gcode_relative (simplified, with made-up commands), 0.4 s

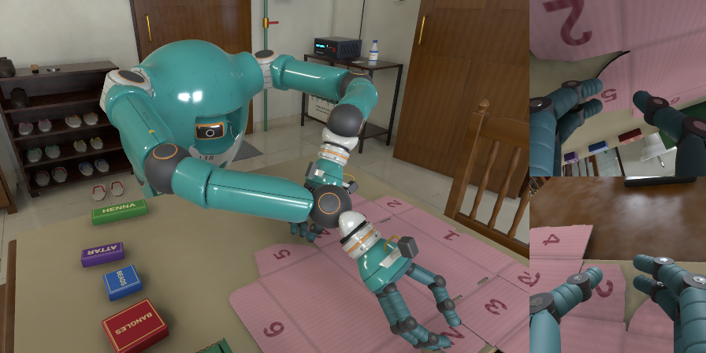R 878 -148 51, 86 7 -50, -1 -99 -15, 30, tips 0 -24 146, 12 23 147, -12 23 147. L 596 -120 55, 10 -56 -82, 90 -31 32, 30, tips 0 24 145, 12 -23 147, -12 -23 147. Base. Camera 961 -570 475, -65 60 -46, 68 73 0

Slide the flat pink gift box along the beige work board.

T1 G91 G1 X-12.2 Y5.5 Z-12.5 A0.0 B0.0 C0.5 S29.5
T2 G91 G1 X4.4 Y3.0 Z-13.8 A0.0 B0.2 C0.7 S30.2
